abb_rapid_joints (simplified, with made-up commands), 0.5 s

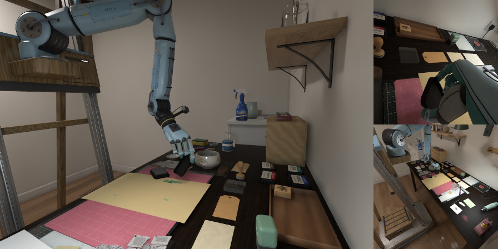R joints -28 71 4 118 51 -51 22, 658 116 92, 18 10 -98, 79 -61 8, 40, tips 15 8 124, 15 84 125, 6 44 70, -10 41 61, -21 40 56. Torso joints 846. Camera 943 -510 307, -41 90 -13, 91 41 -3
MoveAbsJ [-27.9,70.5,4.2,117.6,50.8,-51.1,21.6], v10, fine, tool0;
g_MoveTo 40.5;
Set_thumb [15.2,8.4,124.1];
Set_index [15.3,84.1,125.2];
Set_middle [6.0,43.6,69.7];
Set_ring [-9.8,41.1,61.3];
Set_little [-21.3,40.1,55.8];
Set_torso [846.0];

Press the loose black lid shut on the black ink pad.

MoveAbsJ [-23.1,75.0,10.0,115.8,55.2,-65.3,49.8], v60, fine, tool0;
g_MoveTo 26.0;
Set_thumb [15.5,12.2,124.1];
Set_index [14.8,80.5,125.2];
Set_middle [6.0,43.6,69.6];
Set_ring [-9.8,41.3,61.2];
Set_little [-21.0,40.2,55.7];
